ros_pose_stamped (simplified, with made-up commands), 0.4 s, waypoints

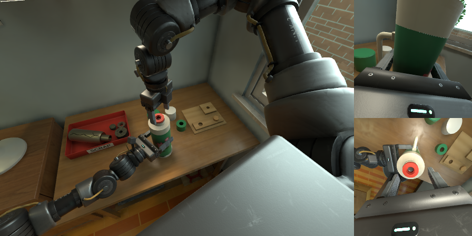R 445 -177 272, 0 1 -100, 46 -89 0, 74. L 451 -183 130, 24 -97 1, -97 -24 0, 82. Base. Camera 116 -41 658, 55 -35 -76, -54 -84 0
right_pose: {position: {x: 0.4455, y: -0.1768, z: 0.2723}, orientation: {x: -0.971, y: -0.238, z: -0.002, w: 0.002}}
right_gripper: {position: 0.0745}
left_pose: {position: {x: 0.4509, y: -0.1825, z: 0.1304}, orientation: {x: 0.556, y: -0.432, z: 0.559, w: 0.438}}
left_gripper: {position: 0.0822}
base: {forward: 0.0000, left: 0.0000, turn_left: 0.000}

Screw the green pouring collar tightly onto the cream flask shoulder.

right_pose: {position: {x: 0.4451, y: -0.2325, z: 0.2624}, orientation: {x: -0.911, y: -0.412, z: 0.000, w: 0.001}}
left_pose: {position: {x: 0.4514, y: -0.1823, z: 0.1302}, orientation: {x: 0.556, y: -0.432, z: 0.559, w: 0.438}}
left_gripper: {position: 0.0723}
base: {forward: 0.0001, left: 0.0000, turn_left: 0.000}
